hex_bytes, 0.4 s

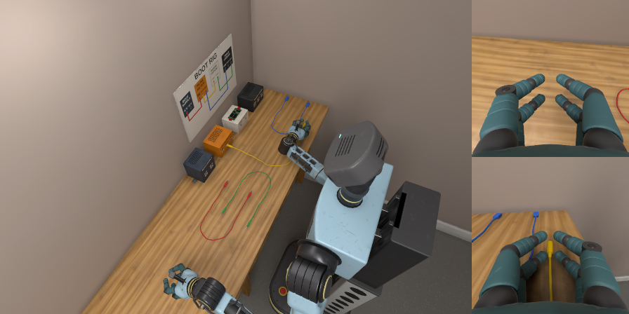R 272 1098 999, 52 24 82, 84 0 -54, 8, tips 19 -12 131, 19 12 131, -19 14 132, -19 -13 131. L -301 991 217, -72 62 33, 41 0 91, 16, tips 19 16 131, 19 -16 131, -19 -16 131, -19 16 131. Base. Camera 1945, -7 80 59, 100 8 0

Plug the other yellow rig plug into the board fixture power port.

800800800800800800FFF8008558018007B48018007BD7FD800851805800800800800800800DB8800800800800800800800800800800800800800800800
